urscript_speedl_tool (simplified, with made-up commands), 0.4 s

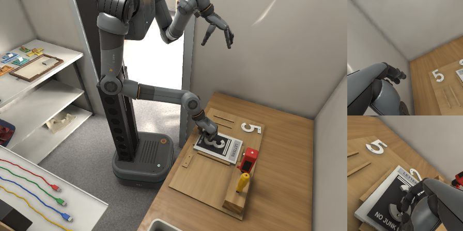R 172 813 667, -5 100 0, 90 5 -44, 0, tips 17 34 108, 24 53 109, 6 44 68, -13 41 61. L 201 451 919, 0 100 0, -99 0 12, 96, tips 17 13 122, 29 -106 123, 6 -107 125, -18 -107 121. Base. Camera 875, 1 71 71, 100 -1 0

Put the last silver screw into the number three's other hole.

right: speedl(in_tool([0.002, 0.004, 0.010, 0.00, 0.00, 0.00]), a=5)
right: rq_move(255)
right: set_thumb([0.000, 0.000, 0.000])
right: set_index([0.000, 0.000, 0.000])
right: set_middle([0.000, 0.000, 0.000])
right: set_ring([0.000, 0.000, 0.000])
left: speedl(in_tool([0.000, 0.000, 0.000, 0.00, 0.00, 0.00]), a=5)
left: rq_move(0)
left: set_thumb([0.000, 0.000, 0.000])
left: set_index([0.000, 0.000, 0.000])
left: set_middle([0.000, 0.000, 0.000])
left: set_ring([0.000, 0.000, 0.000])
set_base([0.000, 0.000, 0.000])
